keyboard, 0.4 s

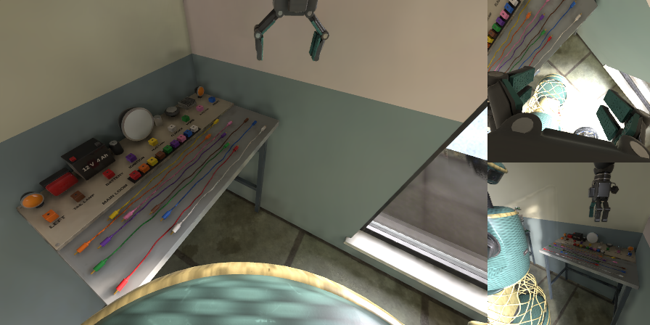R 99 178 499, 0 100 0, 100 0 -3, 112. Base. Camera 566, 0 74 68, 100 0 0

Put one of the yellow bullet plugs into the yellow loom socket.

B 19 1 7.2
